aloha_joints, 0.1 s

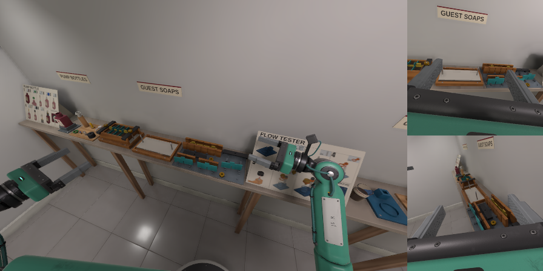R joints 9 18 8 128 -97 69 -35, 517 -167 1086, 48 87 -7, 87 -49 -2, 110. L joints -20 22 59 138 -86 64 -33, 389 445 1117, 92 -39 -7, -39 -92 -3, 110. Torso joints 656. Base. Camera 137 7 1457, 76 6 -65, 8 -100 0
[-0.344, 0.387, 1.023, 2.413, -1.492, 1.120, -0.580, 1.00, 0.159, 0.310, 0.135, 2.228, -1.688, 1.213, -0.610, 1.00, 0.656, 0.000, 0.000, 0.000]

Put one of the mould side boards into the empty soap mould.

[-0.345, 0.387, 1.024, 2.413, -1.491, 1.120, -0.581, 1.00, 0.159, 0.310, 0.134, 2.228, -1.690, 1.213, -0.609, 1.00, 0.656, 0.011, 0.057, -0.027]
